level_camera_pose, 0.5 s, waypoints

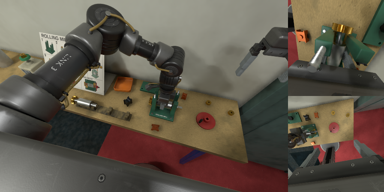R 349 256 264, 0 100 0, 98 0 -21, 110. L 103 560 353, 0 100 0, 28 0 96, 43. Base. Head 12 54. Camera 1483, 0 81 58, 100 0 0
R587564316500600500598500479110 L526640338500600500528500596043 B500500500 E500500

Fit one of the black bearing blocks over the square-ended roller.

L526640338499600500528500596054
